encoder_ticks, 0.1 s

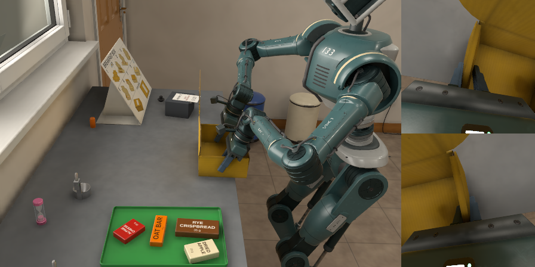R joints 72 37 -104 115 41 -74 90, 431 -118 23, 41 -1 -91, 0 -100 1, 9. L joints 53 40 -81 119 33 -82 80, 428 116 41, 44 -3 -90, 1 -100 4, 22. Torso joints 412. Base. Camera 532 1256 761, -2 -89 -46, -100 0 4
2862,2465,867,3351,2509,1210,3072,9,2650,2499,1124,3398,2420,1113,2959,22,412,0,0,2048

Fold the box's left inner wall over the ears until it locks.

2859,2464,863,3354,2493,1210,3079,0,2650,2496,1116,3384,2427,1101,2952,14,412,0,0,2048
